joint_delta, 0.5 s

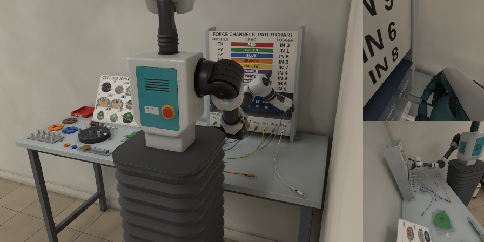R joints 36 -6 70 -43 -81 99, 628 -286 165, 48 1 -88, 0 -100 -1, 0, tips 17 35 106, 19 54 108, 6 44 66, -10 40 59, -21 40 54. Torso joints 439. Base. Camera -932 -480 736, 84 40 -36, 42 -91 -5

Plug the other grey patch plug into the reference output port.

R501498502498497499501t500505498i501495498m500500497r500502497l500502497 B500500500
